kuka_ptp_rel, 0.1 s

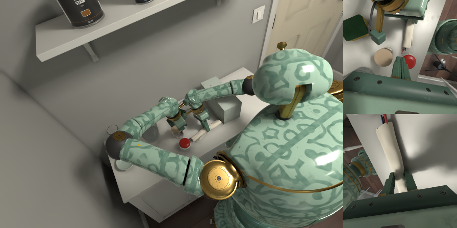R joints 74 1 -84 63 129 -121 17, 426 17 24, -44 -3 -90, 90 -7 -44, 26. L joints 115 41 -118 113 119 -70 -8, 449 150 132, 0 -18 -98, -100 6 -1, 0. Torso joints 301. Base. Camera -72 360 936, 61 -20 -77, -52 -84 -19

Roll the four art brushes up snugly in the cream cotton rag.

R: PTP_REL {A1 0.37, A2 1.22, A3 -0.24, A4 3.91, A5 -2.78, A6 1.52, A7 1.69}
R: GRIP(24.2)
L: GRIP(5.0)
